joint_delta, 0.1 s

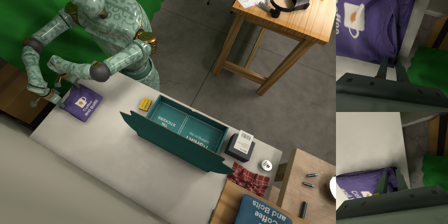R joints 99 23 -81 79 120 -111 -88, 609 -98 812, -1 7 -100, -1 -100 -7, 22. L joints 119 -9 -106 83 133 -93 116, 461 -99 816, -1 7 -100, 0 -100 -7, 22. Torso joints 165. Base. Camera 752 681 1864, -36 -17 -92, -47 88 2

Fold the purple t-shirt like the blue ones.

R506508489504504483507500 L492493508493483517497500 B500500500
